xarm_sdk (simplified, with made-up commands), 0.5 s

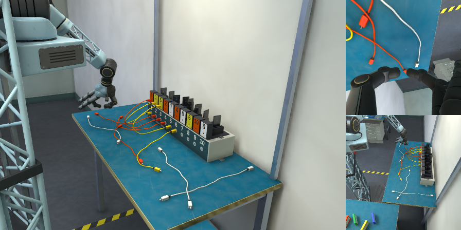R 646 417 902, 11 39 -92, -81 57 15, 13, tips 0 -19 158, 30 124 157, 0 17 160, -30 124 157. Camera -370 -868 1493, 74 56 -37, 61 -79 4
arm.set_servo_cartesian([646.4, 416.6, 901.6, 170.9, 22.0, -128.4])
arm.set_gripper_position(74)
arm.move_thumb(0.0, -19.2, 157.8)
arm.move_index(30.3, 124.3, 157.2)
arm.move_middle(0.0, 17.4, 160.3)
arm.move_ring(-30.3, 124.5, 157.2)

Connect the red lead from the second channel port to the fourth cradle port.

arm.set_servo_cartesian([684.2, 501.6, 879.4, 174.3, 19.7, -105.3])
arm.move_thumb(0.0, -19.4, 157.9)
arm.move_index(30.3, 124.4, 157.1)
arm.move_middle(0.0, 17.5, 160.2)
arm.move_ring(-30.3, 124.6, 157.1)
